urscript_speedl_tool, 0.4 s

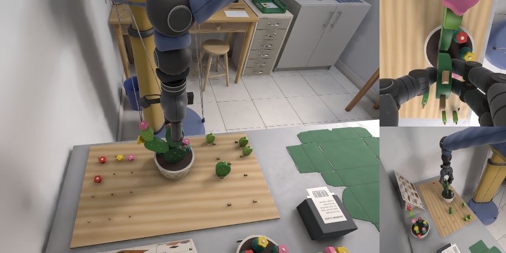R -24 493 412, 0 100 6, -16 -6 98, 10, tips 0 -17 176, 15 16 177, -15 15 178. Base. Camera 740, 3 75 66, 100 -4 0

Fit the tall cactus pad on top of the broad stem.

speedl(in_tool([0.000, -0.001, 0.011, 0.00, 0.00, 0.00]), a=5)
rq_move(255)
set_thumb([0.000, 0.000, 0.000])
set_index([0.000, 0.000, 0.000])
set_middle([0.000, 0.000, 0.000])
set_base([0.000, 0.000, 0.000])
